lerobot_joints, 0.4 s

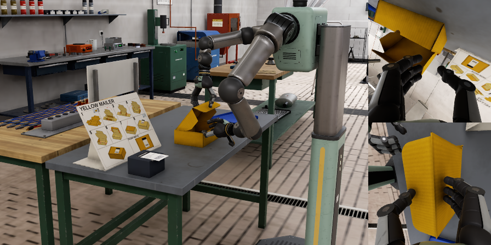R joints 81 14 -92 83 -74 0 155, 516 27 195, -8 21 -97, 100 5 -7, 59, tips 0 -39 145, 23 37 147, 0 37 147, -23 37 147. L joints 25 52 -113 105 71 -7 -26, 416 169 110, 90 -39 -20, 30 88 -37, 31, tips 0 26 145, 23 -24 147, 0 -23 146, -23 -24 146. Torso joints 876. Base. Camera -503 2035 661, 48 -85 -24, -87 -49 0
{"right_j1.pos": 80.6, "right_j2.pos": 14.0, "right_j3.pos": -92.5, "right_j4.pos": 82.6, "right_j5.pos": -74.5, "right_j6.pos": 0.2, "right_j7.pos": 155.1, "right_grip.pos": 47, "right_thumb_x.pos": 0.0, "right_thumb_y.pos": -39.5, "right_thumb_z.pos": 144.8, "right_index_x.pos": 23.0, "right_index_y.pos": 37.5, "right_index_z.pos": 146.7, "right_middle_x.pos": 0.0, "right_middle_y.pos": 37.2, "right_middle_z.pos": 146.5, "right_ring_x.pos": -23.0, "right_ring_y.pos": 37.2, "right_ring_z.pos": 146.8, "left_j1.pos": 24.9, "left_j2.pos": 51.8, "left_j3.pos": -112.6, "left_j4.pos": 105.2, "left_j5.pos": 70.6, "left_j6.pos": -7.3, "left_j7.pos": -26.5, "left_grip.pos": 25, "left_thumb_x.pos": 0.0, "left_thumb_y.pos": 25.6, "left_thumb_z.pos": 144.9, "left_index_x.pos": 23.0, "left_index_y.pos": -23.6, "left_index_z.pos": 146.5, "left_middle_x.pos": 0.0, "left_middle_y.pos": -23.3, "left_middle_z.pos": 146.3, "left_ring_x.pos": -23.0, "left_ring_y.pos": -23.8, "left_ring_z.pos": 146.3, "t1.pos": 876.1, "forward.pos": 0.0, "left.pos": 0.0, "turn_left.pos": 0.0}

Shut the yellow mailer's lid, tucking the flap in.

{"right_j1.pos": 80.6, "right_j2.pos": 14.0, "right_j3.pos": -92.5, "right_j4.pos": 82.7, "right_j5.pos": -74.4, "right_j6.pos": 0.1, "right_j7.pos": 155.2, "right_grip.pos": 47, "right_thumb_x.pos": 0.0, "right_thumb_y.pos": -39.6, "right_thumb_z.pos": 144.9, "right_index_x.pos": 23.0, "right_index_y.pos": 37.8, "right_index_z.pos": 146.7, "right_middle_x.pos": 0.0, "right_middle_y.pos": 37.5, "right_middle_z.pos": 146.6, "right_ring_x.pos": -23.0, "right_ring_y.pos": 37.5, "right_ring_z.pos": 146.8, "left_j1.pos": 12.1, "left_j2.pos": 49.2, "left_j3.pos": -99.9, "left_j4.pos": 107.2, "left_j5.pos": 71.3, "left_j6.pos": -8.8, "left_j7.pos": -18.9, "left_grip.pos": 25, "left_thumb_x.pos": 0.0, "left_thumb_y.pos": 25.7, "left_thumb_z.pos": 144.9, "left_index_x.pos": 23.0, "left_index_y.pos": -23.8, "left_index_z.pos": 146.5, "left_middle_x.pos": 0.0, "left_middle_y.pos": -23.4, "left_middle_z.pos": 146.2, "left_ring_x.pos": -23.0, "left_ring_y.pos": -23.9, "left_ring_z.pos": 146.3, "t1.pos": 875.9, "forward.pos": -0.1, "left.pos": 0.1, "turn_left.pos": 0.0}
